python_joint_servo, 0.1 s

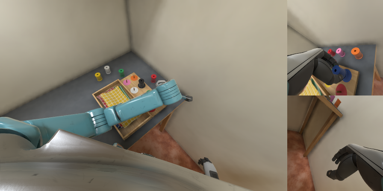R joints 33 55 -121 110 -42 -72 128, 201 -268 663, 10 0 -100, 100 0 10, 34, tips 15 22 125, 21 71 125, 4 71 126. L joints 33 1 -54 101 -14 -105 68, 453 19 860, 0 0 -100, -94 -35 0, 27, tips 14 -24 124, 21 -66 125, 4 -66 126. Torso joints 325. Base. Camera 128 19 1366, 51 15 -85, 27 -96 0
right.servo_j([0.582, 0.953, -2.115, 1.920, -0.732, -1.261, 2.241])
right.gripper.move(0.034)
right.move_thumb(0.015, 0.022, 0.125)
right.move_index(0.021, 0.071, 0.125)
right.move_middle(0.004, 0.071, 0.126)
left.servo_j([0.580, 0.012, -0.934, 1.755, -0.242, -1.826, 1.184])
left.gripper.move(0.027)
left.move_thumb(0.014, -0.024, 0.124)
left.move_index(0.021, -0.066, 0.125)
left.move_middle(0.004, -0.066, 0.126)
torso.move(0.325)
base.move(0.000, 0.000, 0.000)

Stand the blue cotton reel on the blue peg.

right.move_thumb(0.016, 0.022, 0.125)
right.move_middle(0.004, 0.071, 0.125)
left.servo_j([0.570, 0.015, -0.938, 1.739, -0.247, -1.802, 1.193])
left.gripper.move(0.012)
left.move_thumb(0.015, -0.035, 0.122)
left.move_index(0.021, -0.059, 0.123)
left.move_middle(0.005, -0.060, 0.124)
